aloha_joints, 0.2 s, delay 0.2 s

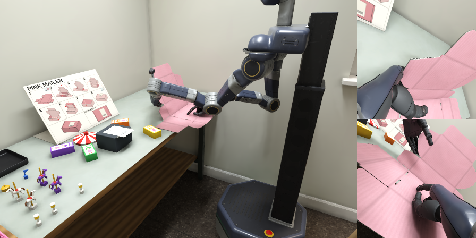R joints 22 1 -72 105 -38 -67 49, 418 25 768, 29 4 -96, 95 8 30, 0, tips 32 78 95, 30 115 120, 6 40 64, -10 38 59, -22 37 55. L joints -11 48 43 70 24 -101 24, 594 117 901, -17 -92 -36, -87 -3 49, 63, tips 15 -8 125, 21 -86 126, 4 -86 126, -12 -87 121, -28 -89 109. Torso joints 514. Base. Camera -109 1184 1324, 46 -79 -41, -87 -49 -2
[-0.195, 0.831, 0.752, 1.221, 0.420, -1.765, 0.423, 0.66, 0.015, -0.008, 0.125, 0.021, -0.086, 0.126, 0.004, -0.086, 0.126, -0.012, -0.087, 0.121, -0.028, -0.089, 0.109, 0.380, 0.011, -1.264, 1.832, -0.669, -1.161, 0.857, 0.00, 0.032, 0.078, 0.095, 0.030, 0.115, 0.120, 0.006, 0.040, 0.064, -0.010, 0.038, 0.059, -0.022, 0.037, 0.055, 0.514, 0.000, 0.000, 0.000]

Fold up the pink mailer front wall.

[-0.277, 0.672, 0.799, 1.492, 0.533, -1.733, 0.212, 0.64, 0.015, -0.007, 0.124, 0.022, -0.084, 0.126, 0.004, -0.085, 0.125, -0.012, -0.086, 0.121, -0.028, -0.090, 0.109, 0.366, 0.053, -1.273, 1.813, -0.619, -1.207, 0.869, 0.00, 0.033, 0.078, 0.095, 0.030, 0.099, 0.125, 0.006, 0.040, 0.065, -0.010, 0.038, 0.059, -0.022, 0.037, 0.055, 0.513, 0.000, 0.000, 0.000]
